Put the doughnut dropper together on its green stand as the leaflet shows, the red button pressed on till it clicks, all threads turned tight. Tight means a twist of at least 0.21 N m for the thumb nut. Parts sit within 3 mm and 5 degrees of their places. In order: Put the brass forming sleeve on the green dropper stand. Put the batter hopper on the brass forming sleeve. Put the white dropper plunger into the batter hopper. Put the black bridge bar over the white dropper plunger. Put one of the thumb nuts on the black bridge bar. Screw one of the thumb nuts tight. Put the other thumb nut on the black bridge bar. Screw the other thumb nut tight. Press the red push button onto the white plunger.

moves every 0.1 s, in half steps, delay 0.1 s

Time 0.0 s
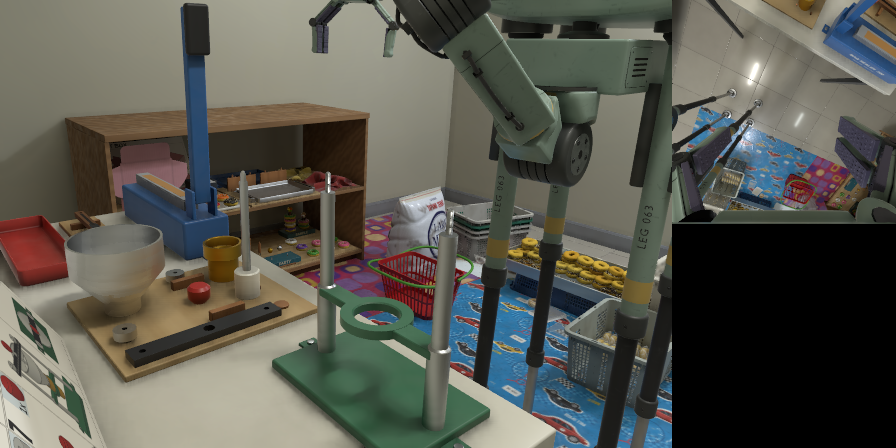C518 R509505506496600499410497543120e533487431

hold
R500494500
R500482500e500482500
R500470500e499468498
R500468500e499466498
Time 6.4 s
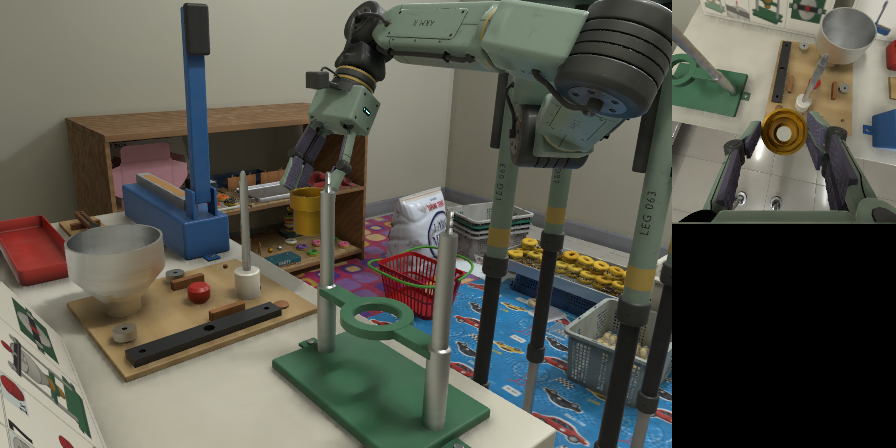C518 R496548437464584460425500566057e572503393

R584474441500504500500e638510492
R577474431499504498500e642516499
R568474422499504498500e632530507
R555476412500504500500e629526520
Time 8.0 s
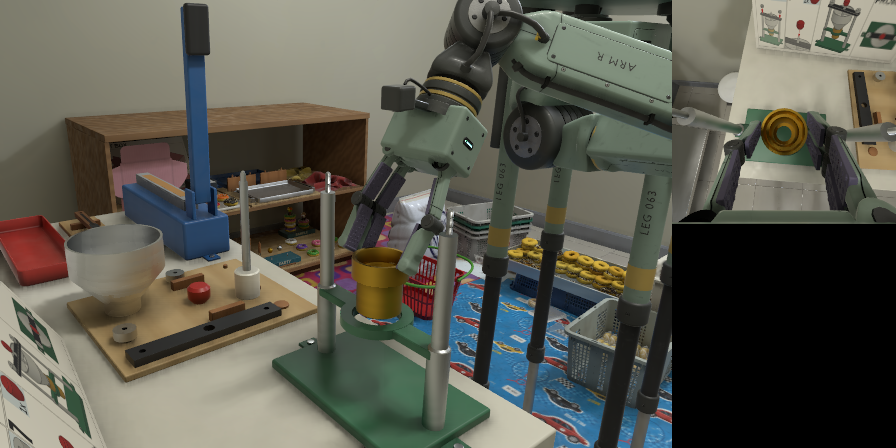C518 R514548377460584463433500574057e624527393

hold
hold
R498500501499500498500
R498502501
R498506501
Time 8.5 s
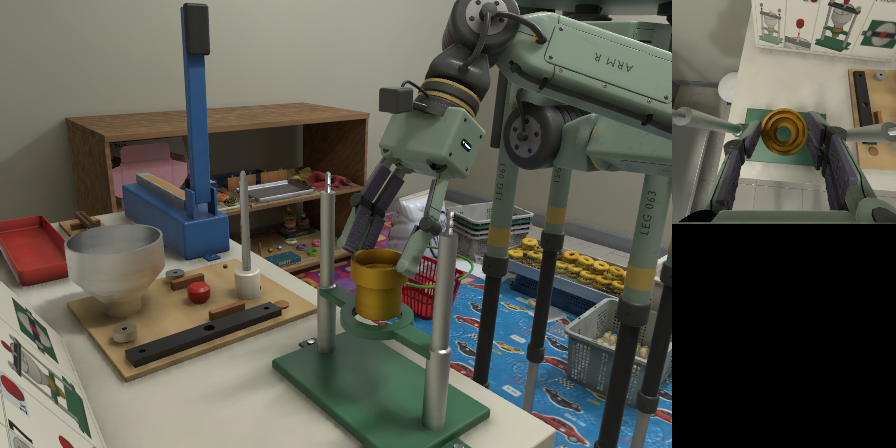C518 R514549377461584463433501574057e623527392

R501508502
R501508502
R501508502
R500510500
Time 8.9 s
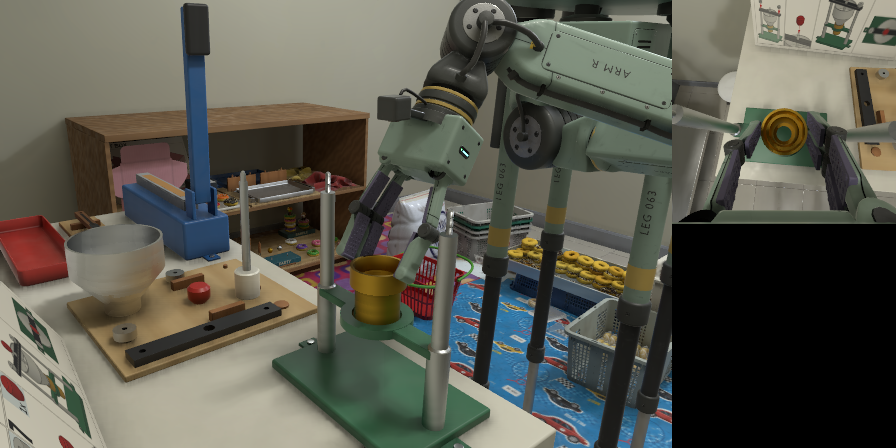C518 R514551378460584463433501574057e623527392

R500510500
R500510500
R500508500
R503510501
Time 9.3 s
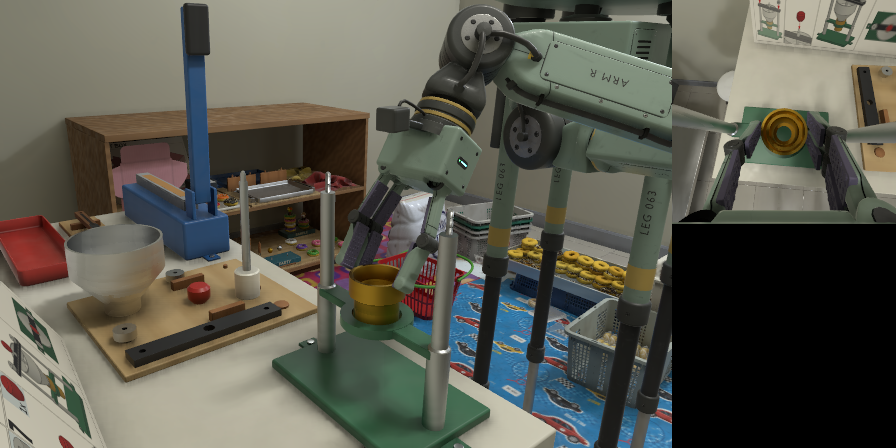C518 R514553377461584463433501574057e624529392

R503510501
R500510500
R500508500
R501508502
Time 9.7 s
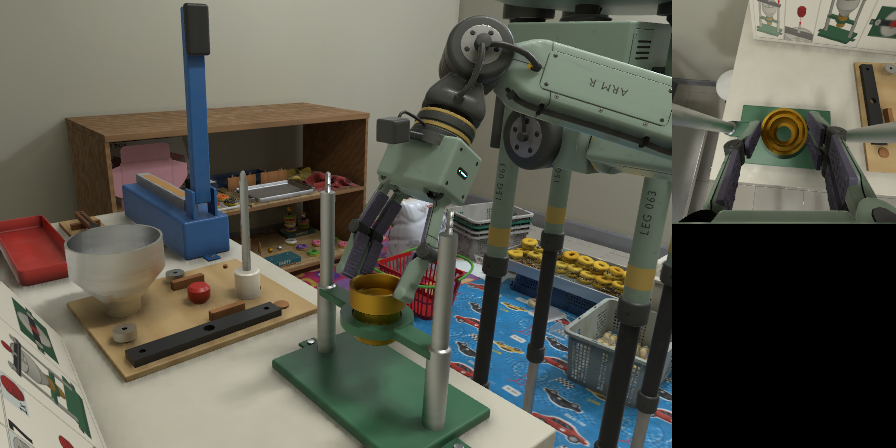C518 R514556377461584463433501574057e624530392

R501508502
R500510500
R500510500
hold
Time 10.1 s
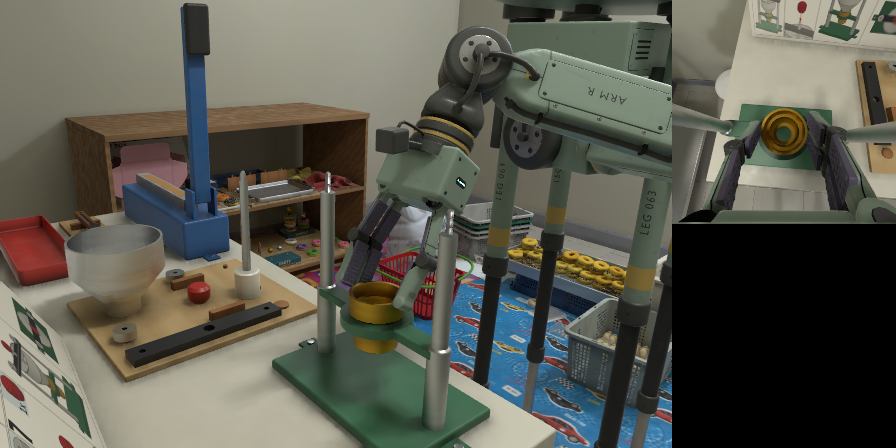C518 R514558377461584463433501574057e624531393

hold
hold
R502502499499500498517
hold
hold
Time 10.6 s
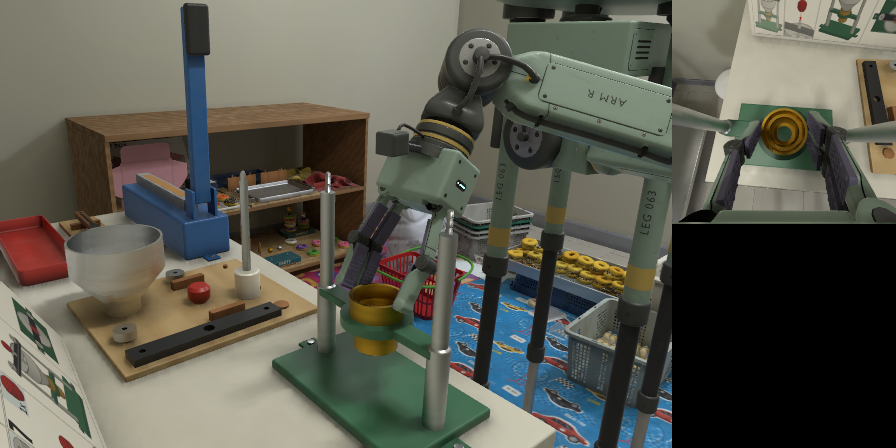C518 R514559378461584463433501574059e625532393

hold
hold
hold
R501494502
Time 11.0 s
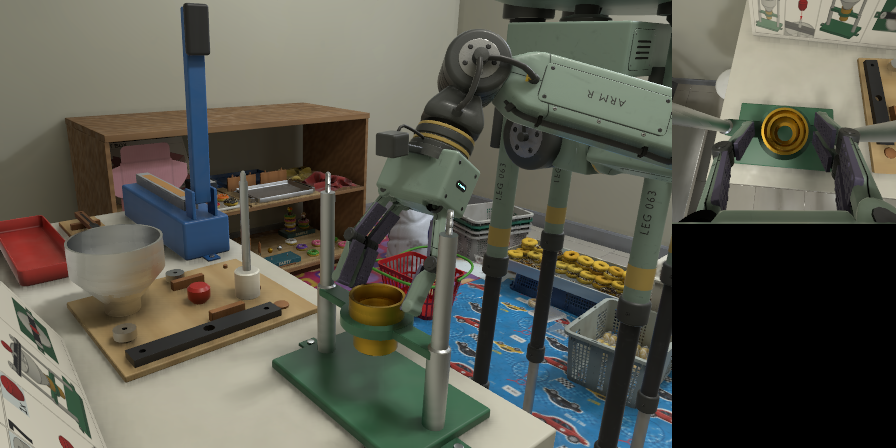C518 R514559378461584463433501574074e624532393

R505466507501500502500
R512436512
R518414512500502500500
R517402510500504500500
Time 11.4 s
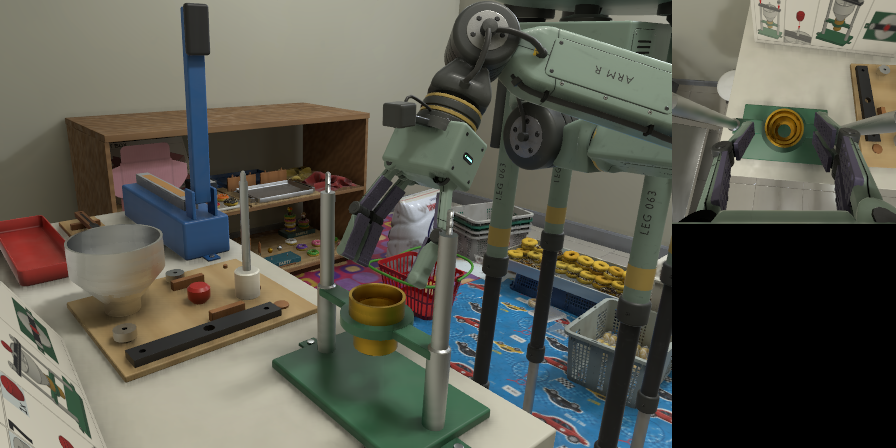C518 R516550379460584463433501574074e625528393

R512398501500504500500
R500404489500504500500e480456500
R474430481
R446460476500504500500
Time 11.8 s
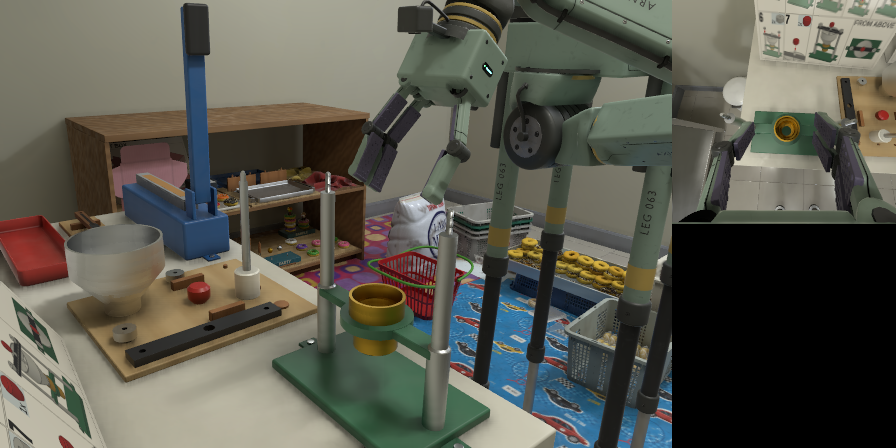C518 R517529379459584464435500576074e624518394

R420492483500504500500
R404510496500504500500
R398520512498504501500
R399524525498506501500
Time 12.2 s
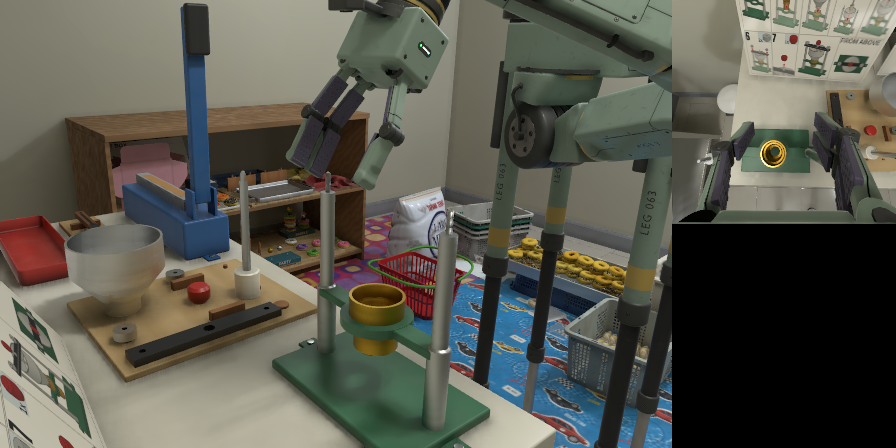C518 R499527376459585466437500578074e609513391

R402526535498506501500
R402524541499506503500
R405524546501506502500
R404522549500506500500
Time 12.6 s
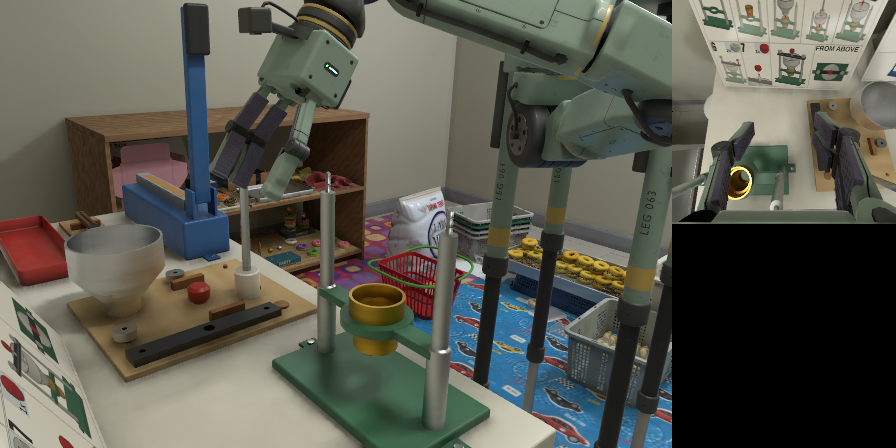C518 R479532384457584468441500581074e591511389

R407522552498504501500e410502509
R409524557499504503500
R412526558501506502500
R416526557
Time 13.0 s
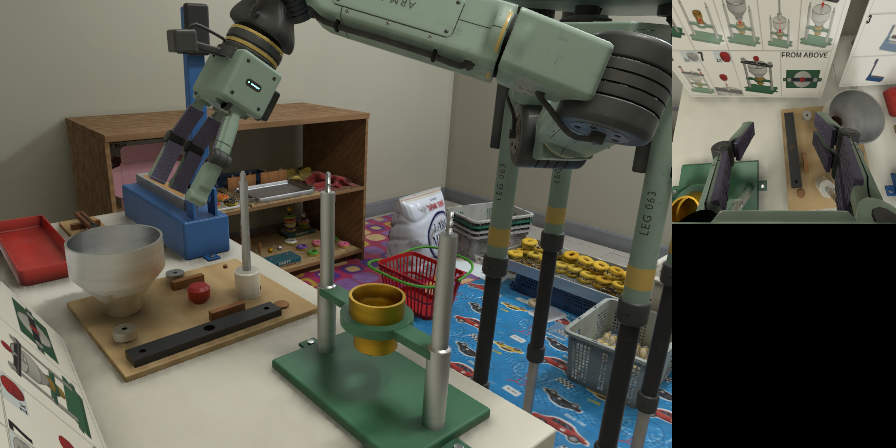C518 R459537395456584469443500582074e572511391

R418534558500504500500
R423542553498504501500
R444550536499504503500
R467550519
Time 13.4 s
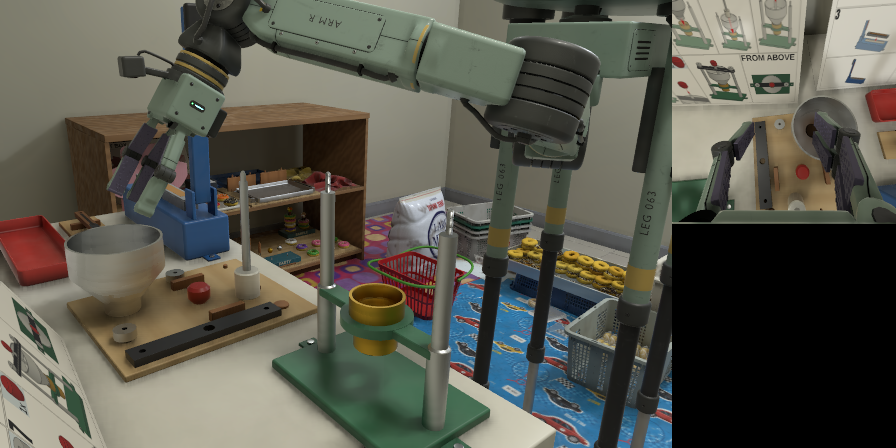C518 R442544406455584470446501584074e555512396

R487534506
hold
hold
R500500500
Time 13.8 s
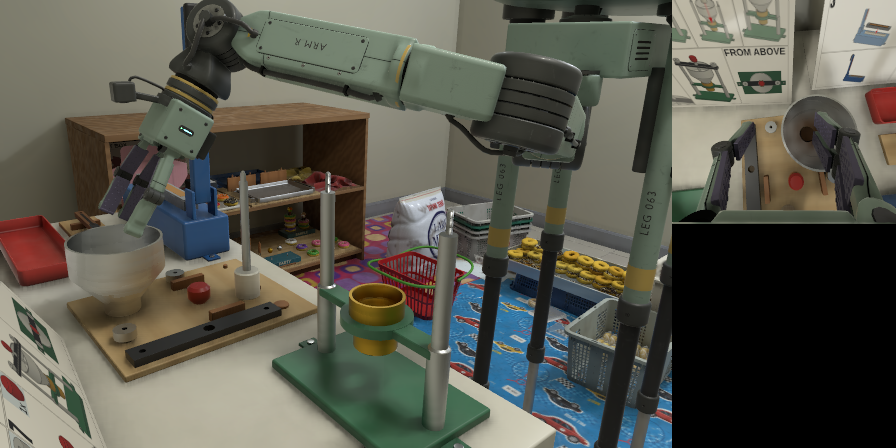C518 R439550408454584471446500584074e551515397

R498504501500500500460
R495524498
R494544496
R493550494500502500500
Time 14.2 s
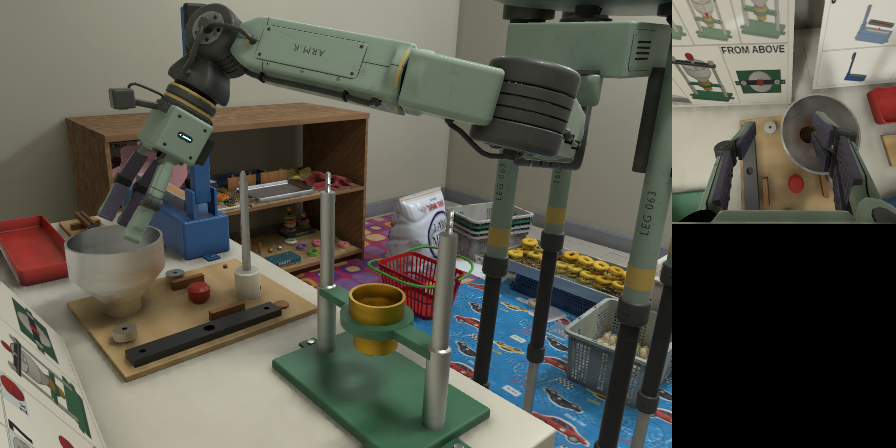C518 R439554408454584471446500584067e551516397

R493544494
R494536496
R495530498
R497520499
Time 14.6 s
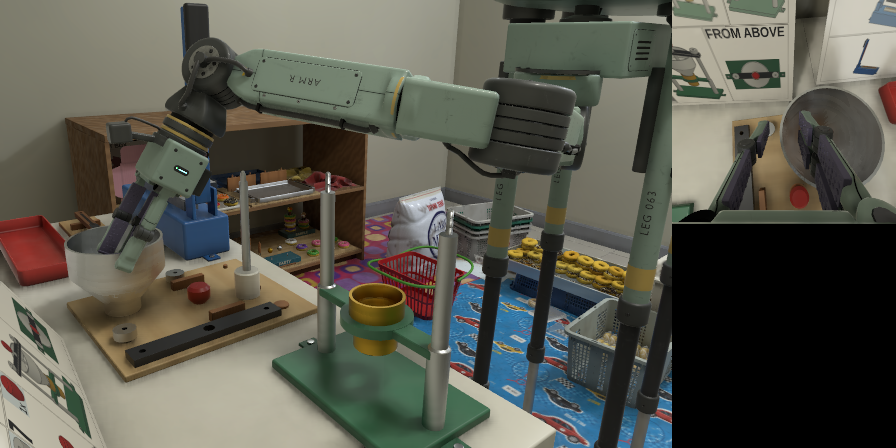C518 R437562407454584471447500585034e551521396

hold
hold
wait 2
R499498498500500500466
hold
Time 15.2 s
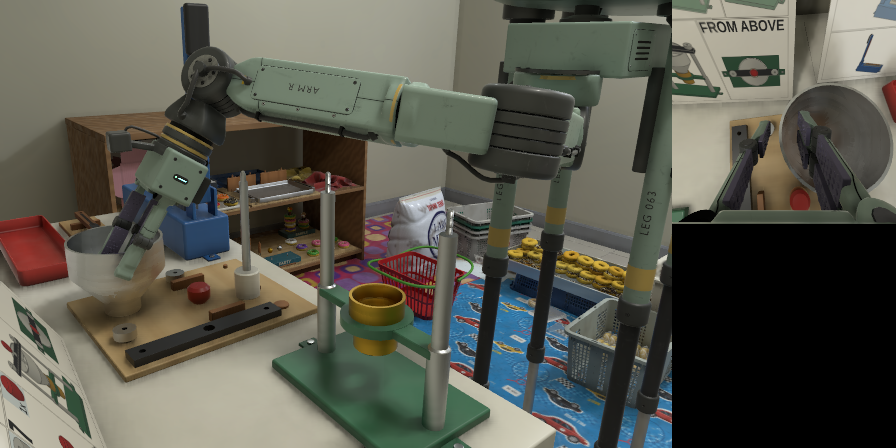C518 R437564407454584471447500585034e550522396

R500500500
hold
hold
hold
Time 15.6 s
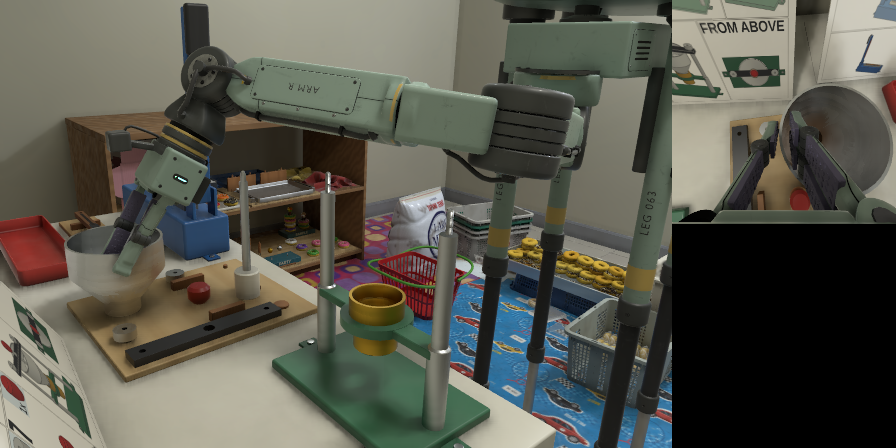C518 R437564406454584471447500585010e550522396

hold
hold
hold
hold
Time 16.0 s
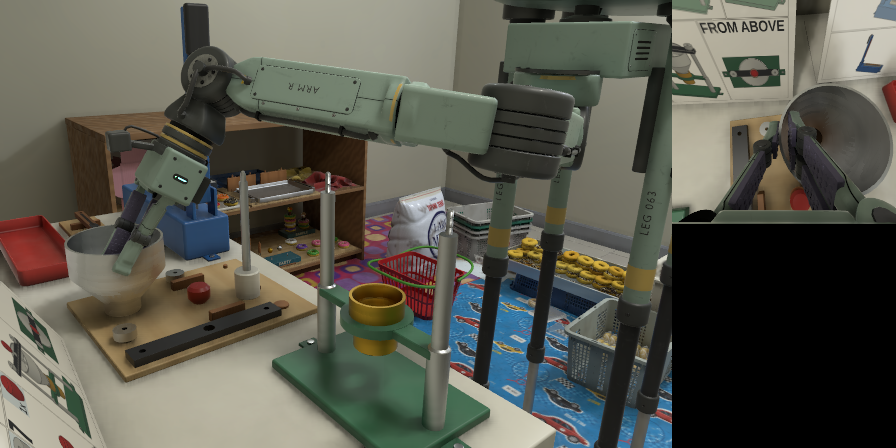C518 R437564406454584471447500585010e550522396

hold
hold
R503470497500498500500
R509440492500496500500
R531422476501492502500
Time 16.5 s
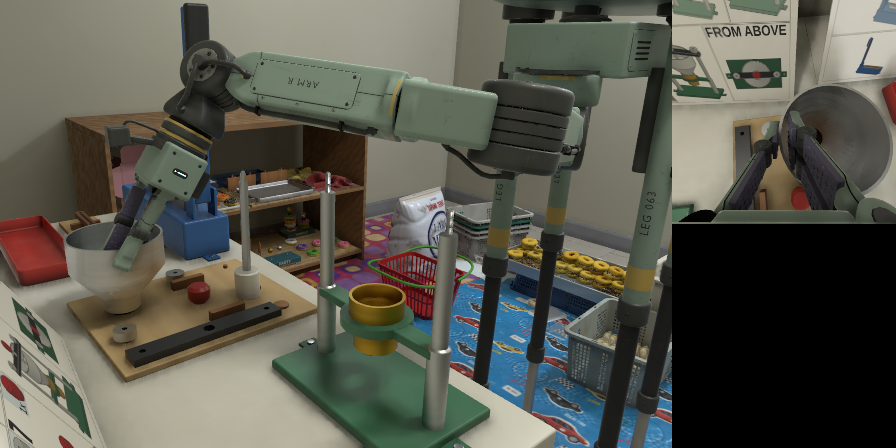C518 R437560406455584470446501584009e550521396

R553428457501488502500
R567434444501484502500
R574444439500482500500
R578452439500480500500
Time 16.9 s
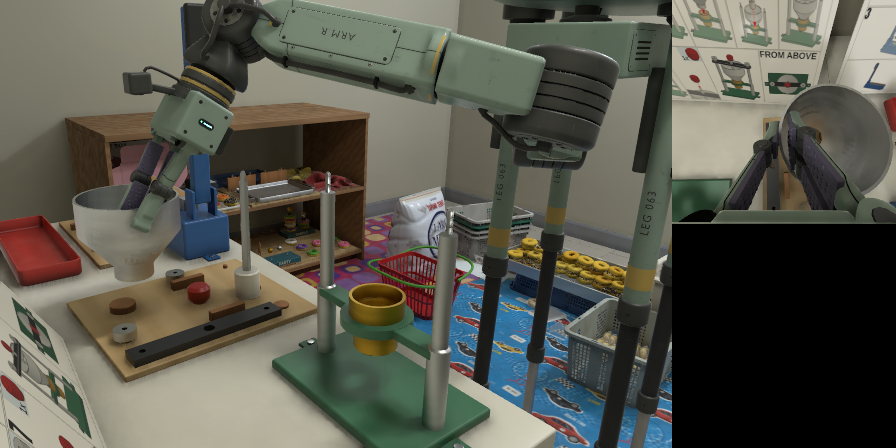C518 R449546397457584466439500579009e559513394

R585456439500478500500e566484486
R588460442500478500500
R588464442500476500500
R590464445502476499500
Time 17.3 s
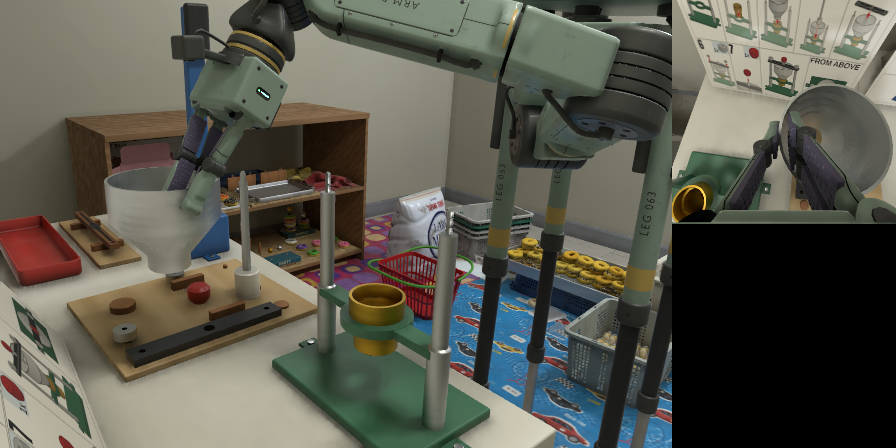C518 R467537384463584460427501569009e573509391

R593466448502476499500
R594470454500478500500
R599472457501476502500
R603474461500476500500
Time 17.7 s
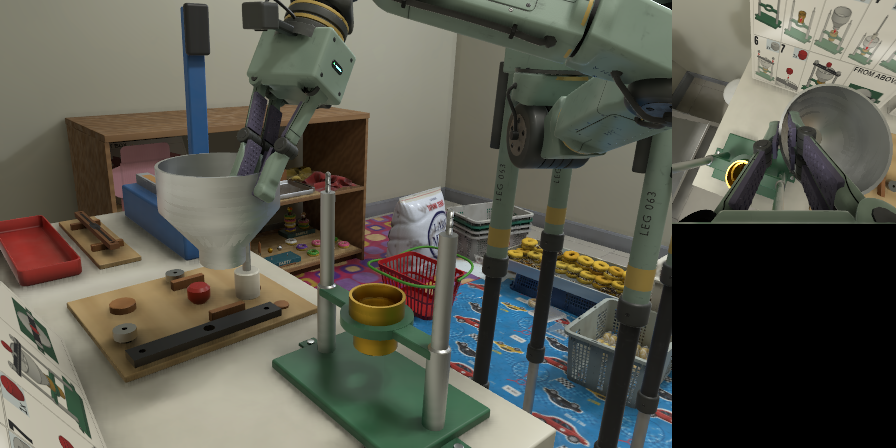C518 R487530373470584454417501555009e588506391

R602480468500478500500
R605486480500480500500
R610494491500480500500e584510513
R601508512500482500500
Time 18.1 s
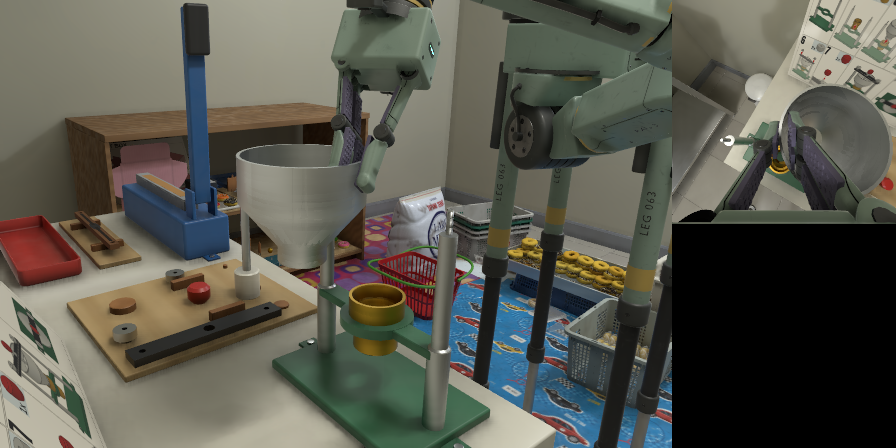C518 R509526367478583450409501541009e606504393

R587526525501484502500
R558542527502488499500
R530550519502492499500
R509536511
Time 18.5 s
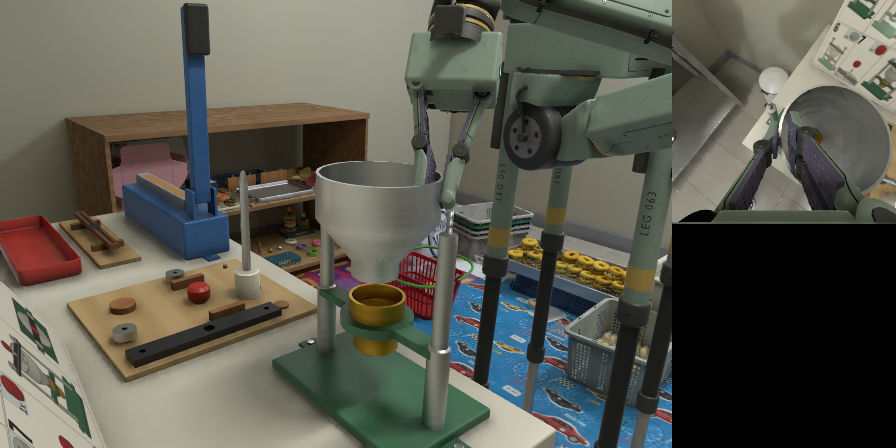C518 R525533372483583447405501532009e621508396

hold
hold
R498498501501500502500
R498500501
R498502501503500501500
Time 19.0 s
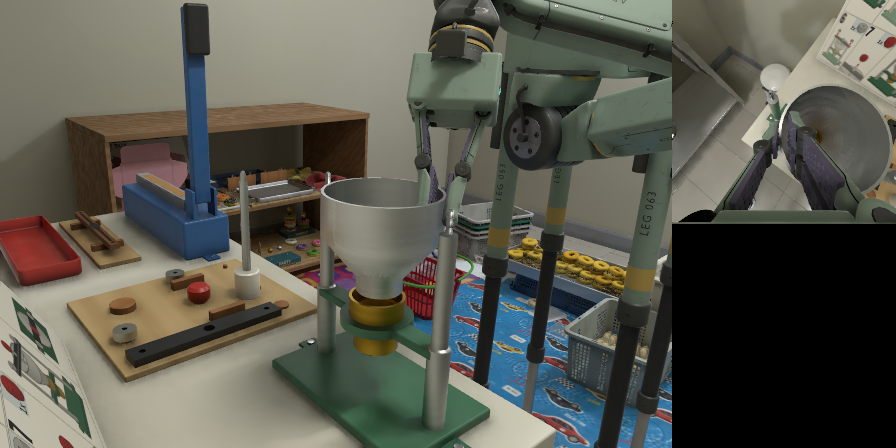C518 R526536372484584448405501531009e622510396

R500502500
R500504500502498499500
R500508500
R498508501
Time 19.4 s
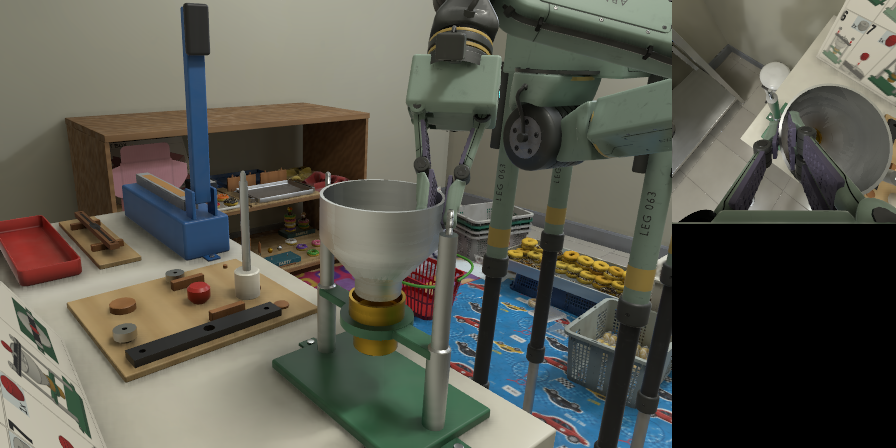C518 R526537372484584449405501530009e622510395

R500508500
R501508502
R501510502
R500510500
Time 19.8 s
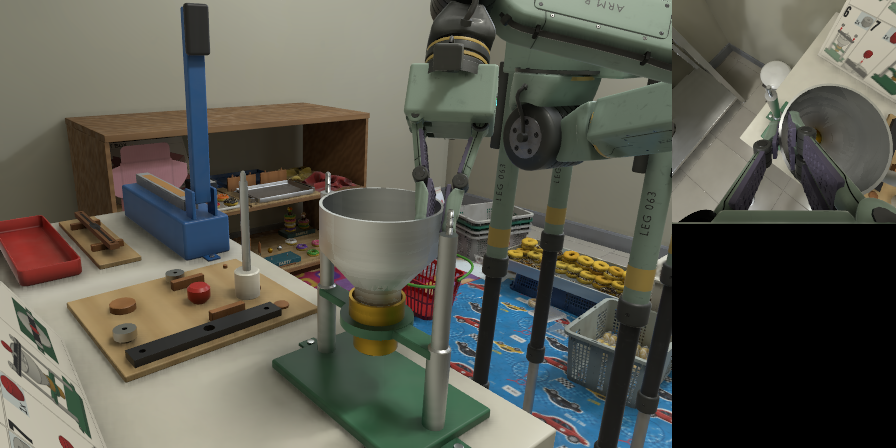C518 R526539372485584449405501530009e622511395

R500508500
hold
R501500502
hold
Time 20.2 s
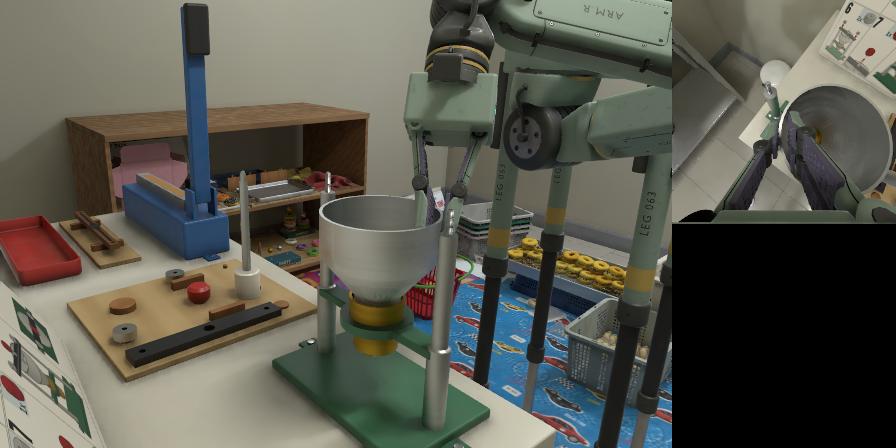C518 R526541372485584449405501530009e622512395

hold
R500500500500500500524
hold
hold
hold
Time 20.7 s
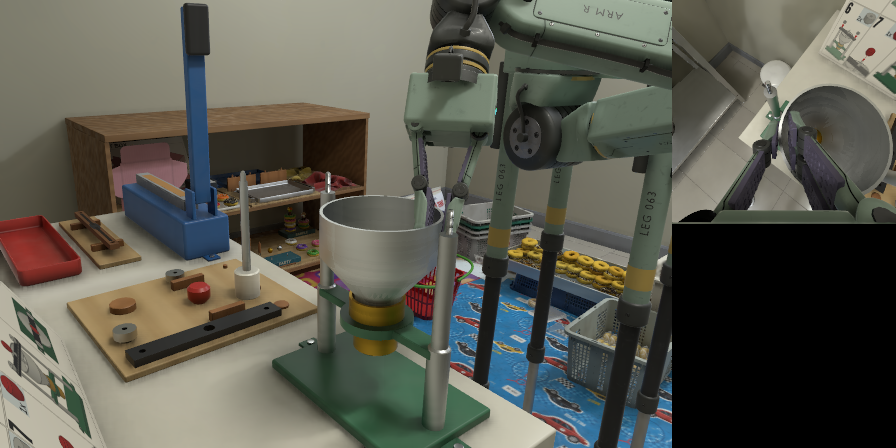C518 R526541373485584449405501530013e622512395

hold
hold
R501496502
R503470507
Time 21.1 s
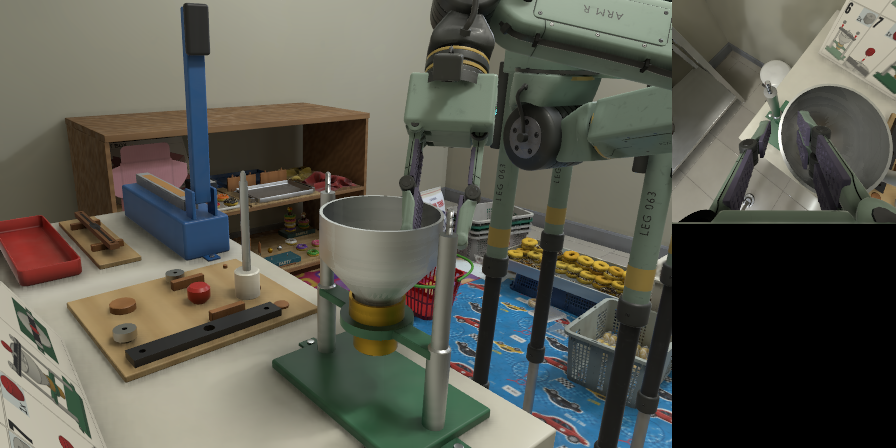C518 R526541373485584449405501530034e622512395

R504440518
R491428534500508500500
R474430551500516500500
R456446563500524500500
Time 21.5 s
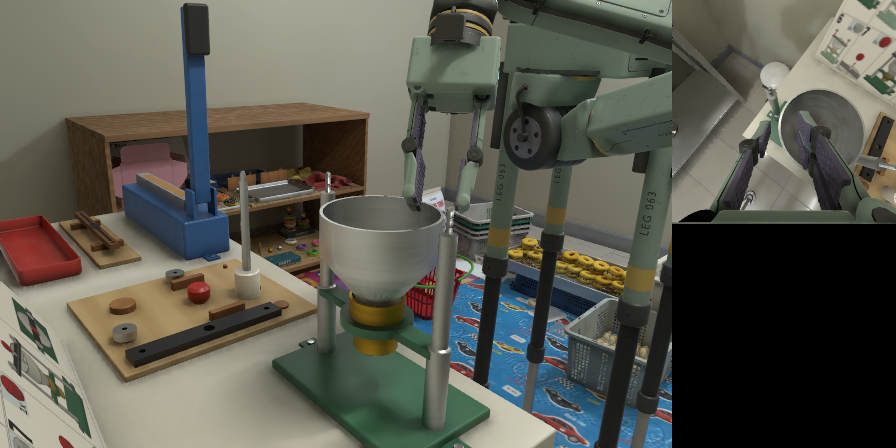C518 R525531377483584449405501532034e621506396

R441460574500530500500
R432474578500532500500e442486488
R427482582500536500500
R428488580501536502500
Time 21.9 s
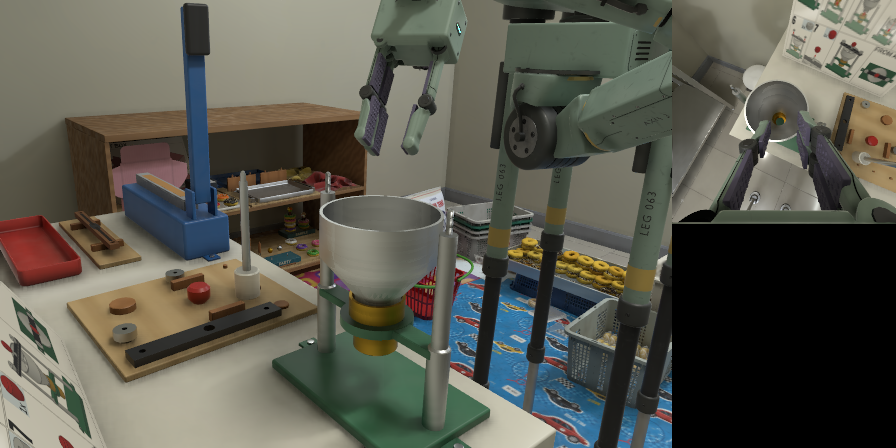C518 R514521392473584453414501551034e611501395

R427492578501538502500
R425496577501538502500
R426502576500536500500
R426506576500536500500
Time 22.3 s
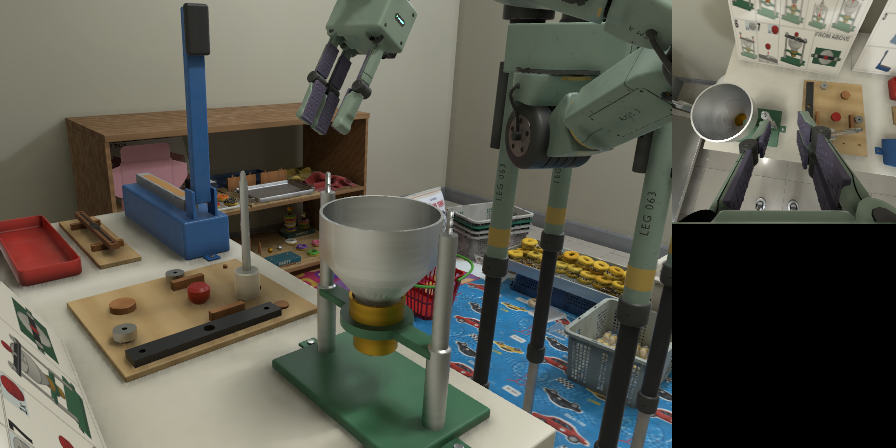C518 R498519409461584462431500572033e598499394

R423512578501536502500e424508496
R425524572501532502500e425514498
R429534566501528502500e432516499
R446544546501522502500
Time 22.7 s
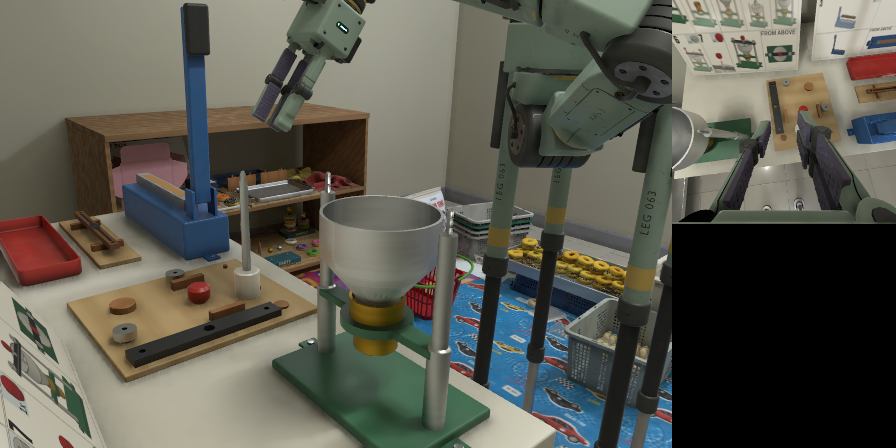C518 R482522425453584473451501587034e582499393

R467548523501516502500
R485532506
hold
R500500500
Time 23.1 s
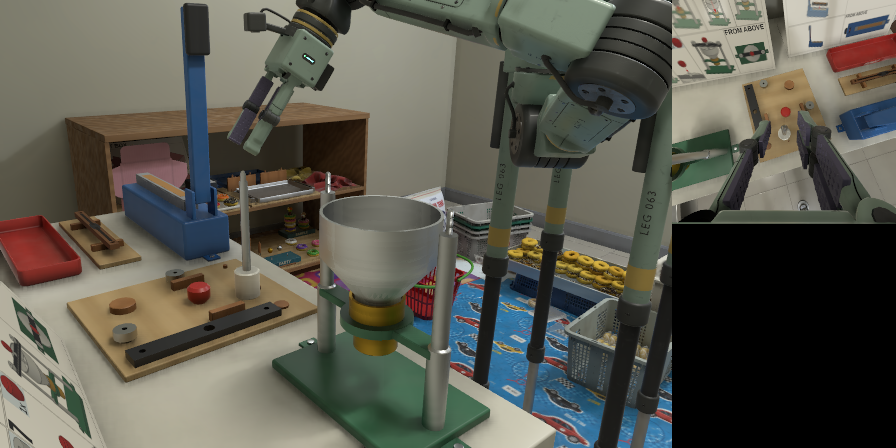C518 R474531432450584479462500593034e575503393

hold
R499506498
R494534496
R489562494
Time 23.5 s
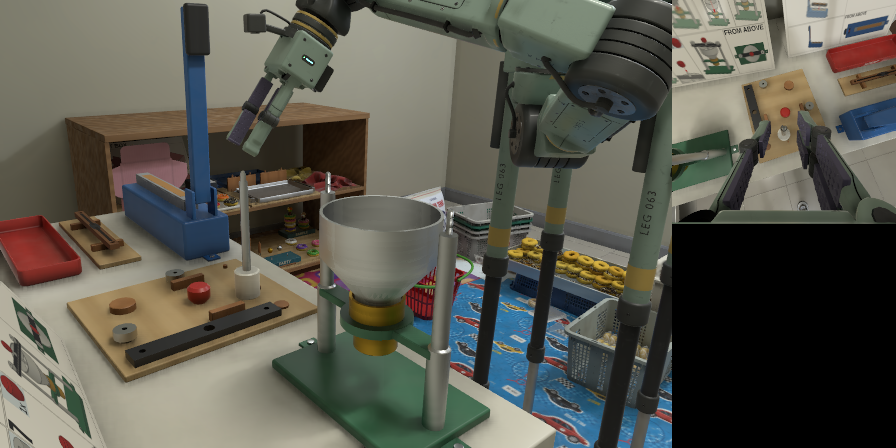C518 R473531432450584479462500593034e575504393

R486574493
R489570494
R492556497
R492540497
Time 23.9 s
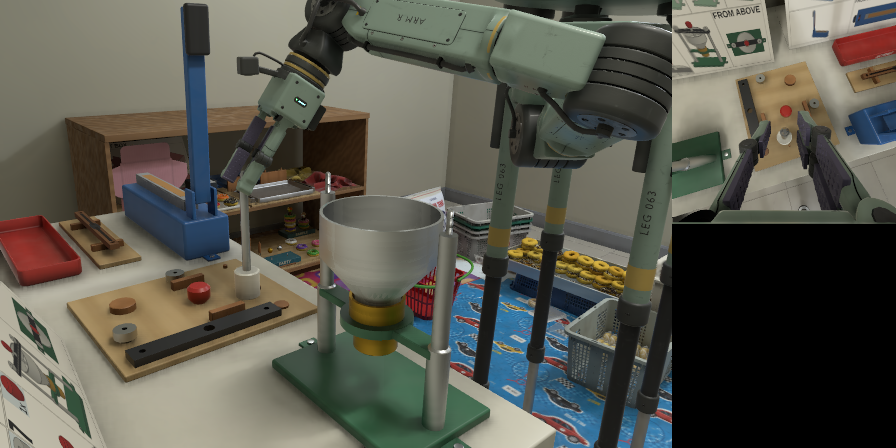C518 R471545430450584479462500592034e574510391

R497522499
R500508500
hold
hold
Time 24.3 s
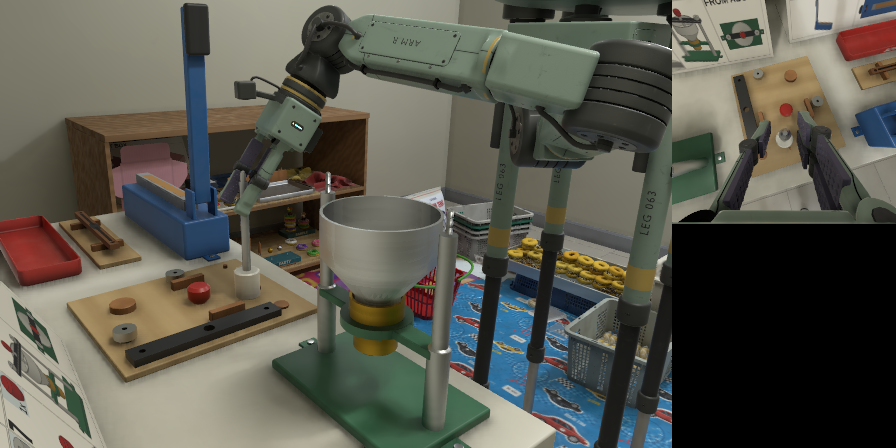C518 R470551430450584479462500593034e573512390

R500500500500500500466
hold
hold
hold
hold
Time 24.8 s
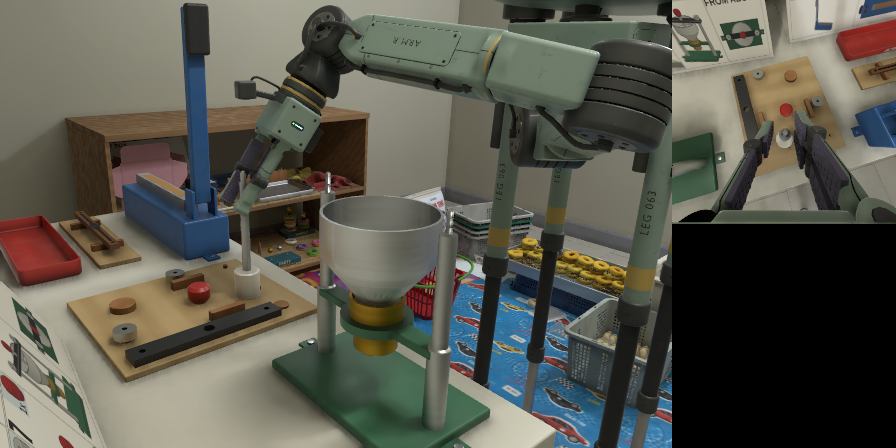C518 R470551430450584479462500592023e573512390

hold
hold
hold
hold
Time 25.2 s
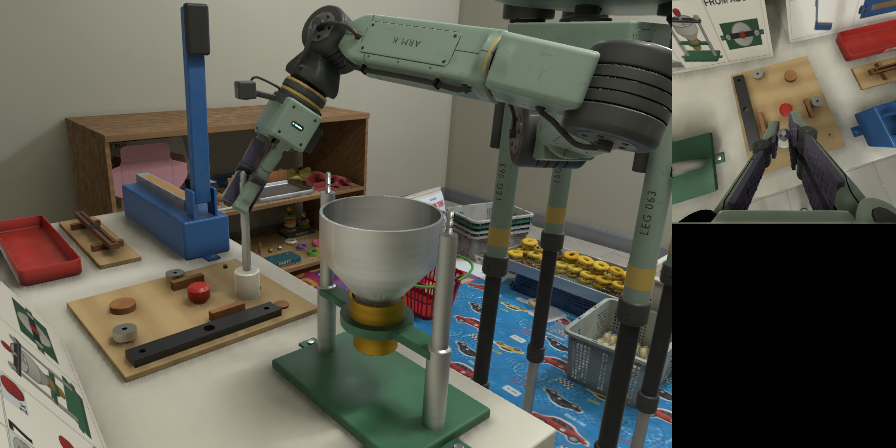C518 R470551430449584479462500593011e573512390

hold
hold
hold
R503466497
R508430492
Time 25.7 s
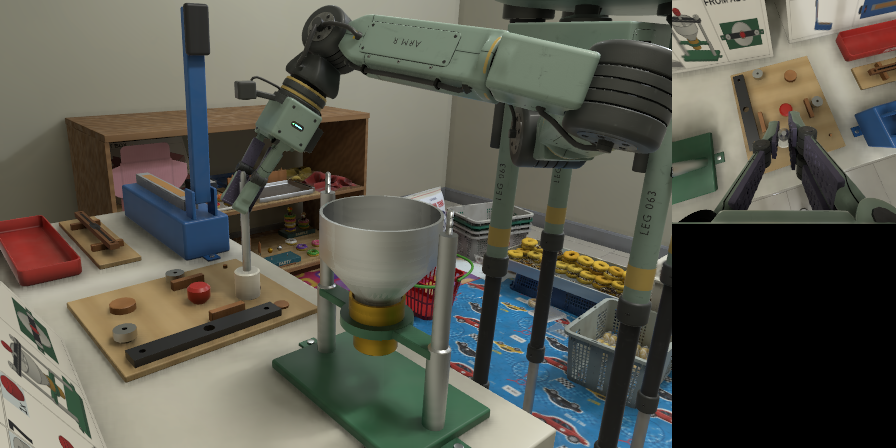C518 R470551430449584480462500592011e574512390

R517404484
R525400474
R531398467e532474503
R534402463
